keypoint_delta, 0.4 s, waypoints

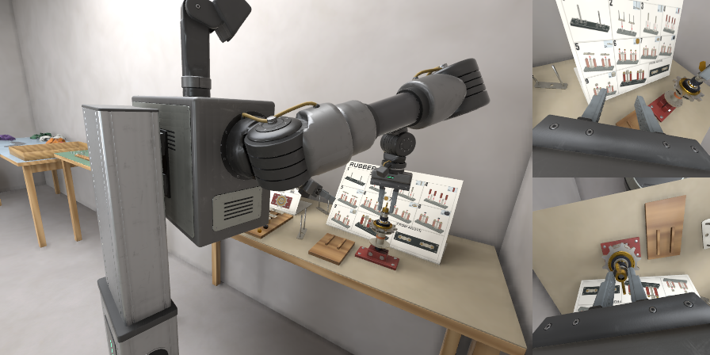R 398 300 780, 0 100 0, -85 0 52, 23. L 253 326 944, 85 49 18, 21 0 -98, 50. Base. Camera 488, 1 27 96, 100 -5 0

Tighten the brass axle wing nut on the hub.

R501495500503500495495500503 L500500500
